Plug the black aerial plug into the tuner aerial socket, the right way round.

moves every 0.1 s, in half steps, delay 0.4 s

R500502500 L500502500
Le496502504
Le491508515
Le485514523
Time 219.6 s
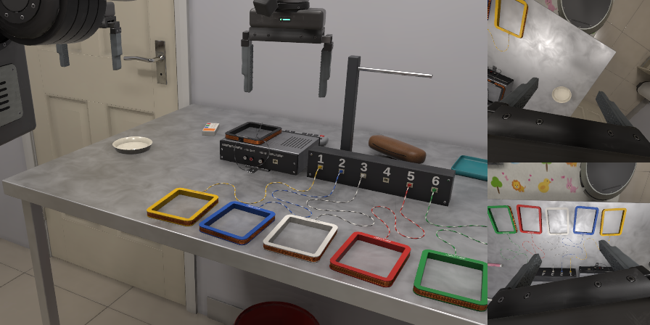C522 R516549454500600500403500525110e526463395 L420551517500600500403500525110e365451493

Le487516525
L498502500
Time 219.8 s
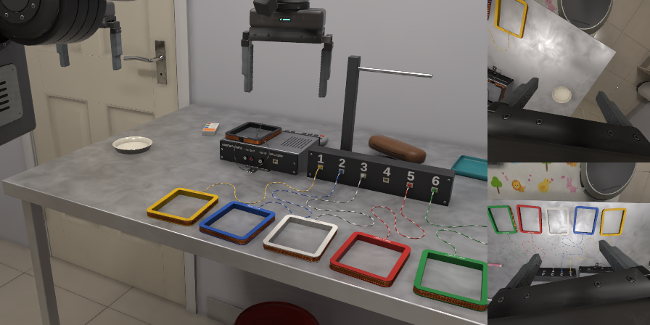C522 R516549454500600500403500525110e526463395 L420551517500600500403500525110e365452493

hold
hold
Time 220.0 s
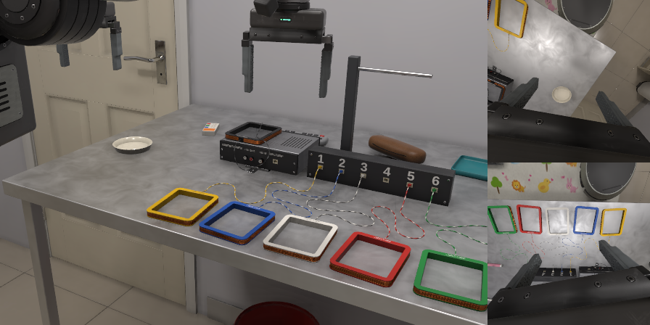C522 R516549454500600500403500525110e526463395 L420551517500600500403500525110e364453496

hold
B500500498
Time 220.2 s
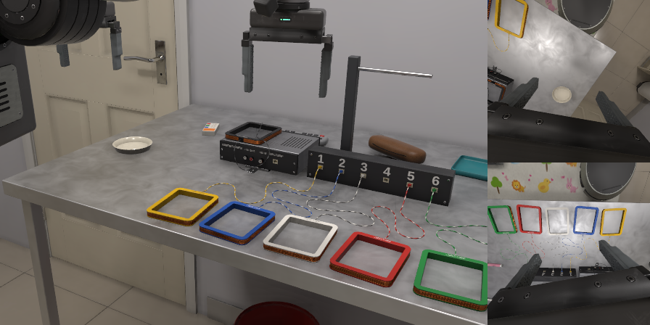C522 R516548454500600500403500525110e526463395 L420551517500600500403500525110e363455498

B502500492
B504500482
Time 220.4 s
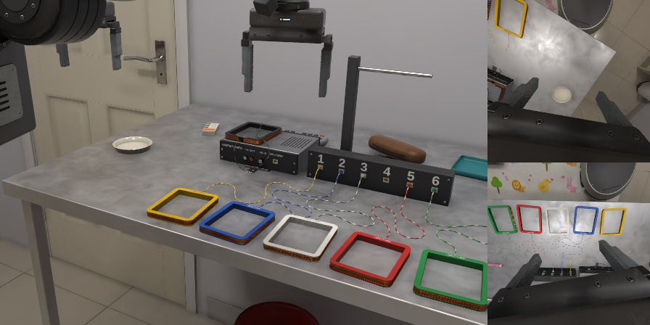C522 R516549454500600500403500525110e526463395 L420551517500600500403500525110e363455498

R500502500 B506500471
R502504498 L504502500 B507500462
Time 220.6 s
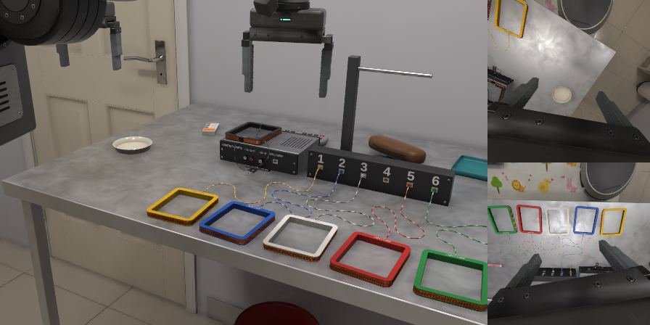C522 R516549453500600500403500525110e526463395 L420551517500600500403500525110e363455498

L504502498 B509500453
R502502496 B511499445
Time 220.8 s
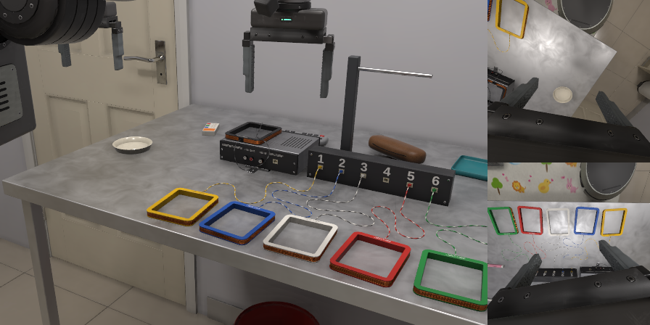C522 R517548451500600500404500527110e526463392 L423551517500600500404500527110e365455499

B513499437
B514499433
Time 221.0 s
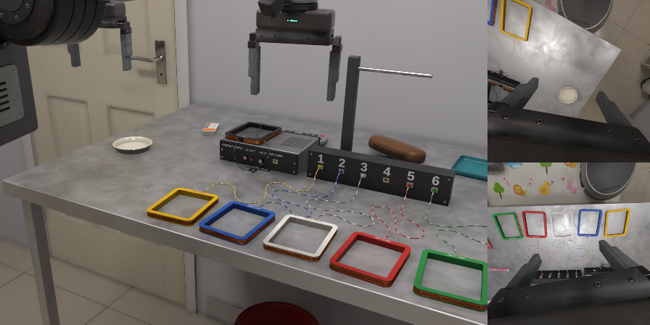C522 R520548444500600500405500532110e525463385 L430551516500600500405500532110e371455501

L502502500 B515499428
B515499424
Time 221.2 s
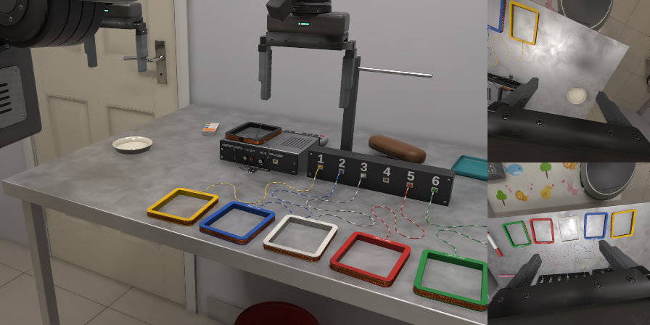C522 R524549434500600500408500540110e524463375 L440551513500600500408500540110e380455503

R500502498 B516499420
B516499419
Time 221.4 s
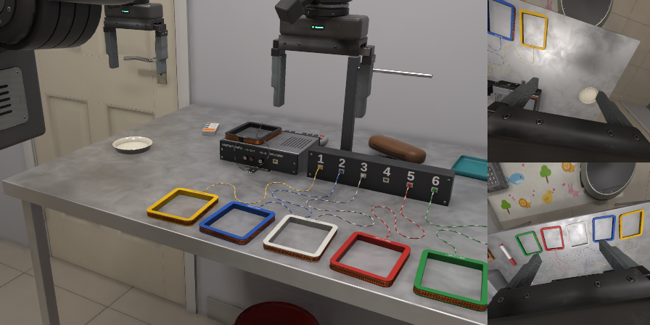C522 R528548422500600500413500549110e522463363 L452551509500600500413500549110e391455505

B516499421
B516499421
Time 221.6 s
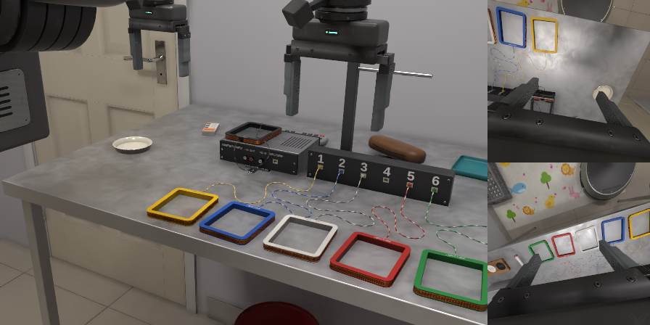C522 R530548408500600500419500559110e517463350 L465551503500600500419500559110e404455506

L498502500 B515499424
B514499429
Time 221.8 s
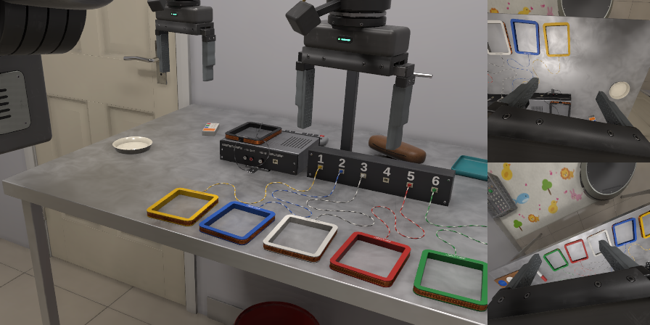C522 R531549392500600500427500568110e511463336 L478551494500600500427500568110e418455505

B514499434
B512499441
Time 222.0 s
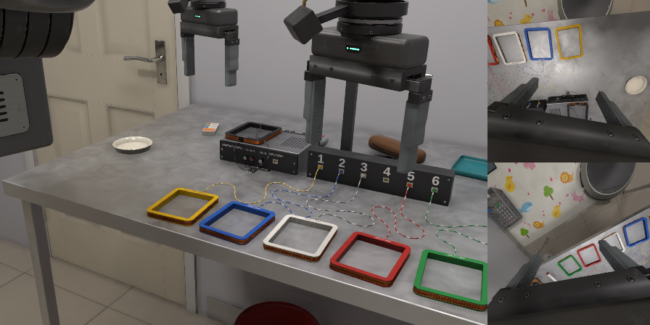C522 R529549377500600500436500577110e503463324 L489551485500600500436500577110e431455502

L498502502 B510499449
R498502502 B509499457
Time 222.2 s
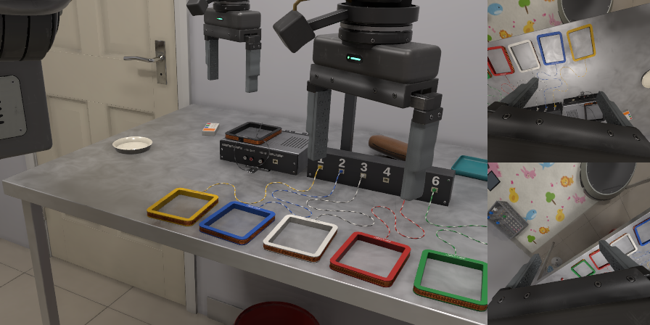C522 R527549363500600500445500583110e494463313 L499551475500600500445500583110e443455499

B507499466
B505500474
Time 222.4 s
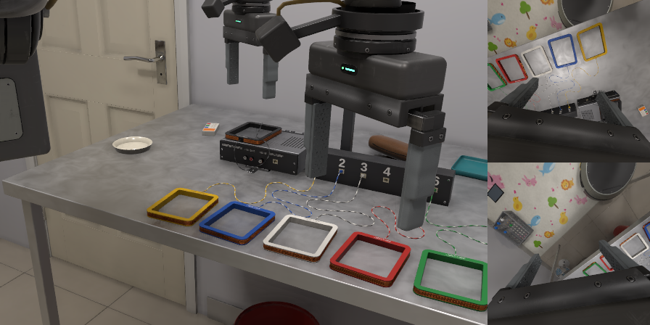C522 R523549351500600500453500588110e486463305 L506551466500600500453500588110e452455495

B503500485
R500500502 L498500504
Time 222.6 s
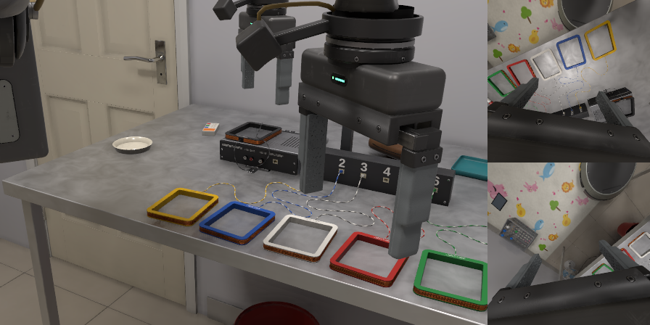C522 R520549344500600500459500591110e480463300 L510551459500600500459500591110e459455491

hold
L498502502
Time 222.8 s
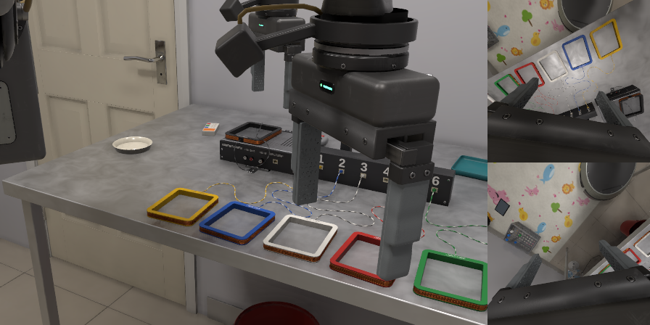C522 R518549339500600500463500593110e476463297 L513551454500600500463500593110e463455489

hold
hold
